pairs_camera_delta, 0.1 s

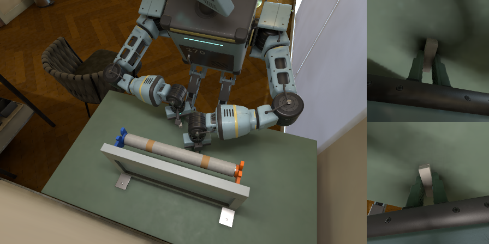R -20 0 1024, 4 53 85, -97 23 -10, 16. L 59 127 938, 3 57 82, 99 -13 5, 16. Base. Camera 883, -5 -53 -85

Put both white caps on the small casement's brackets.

R: position x=-1 y=-9 z=-15 grip=-16 | L: position x=+0 y=-10 z=-17 rotation rx=+0.0 ry=-0.3 rz=-0.4 grip=-16 | base forward=+0 left=+0 turn_left=+0.0
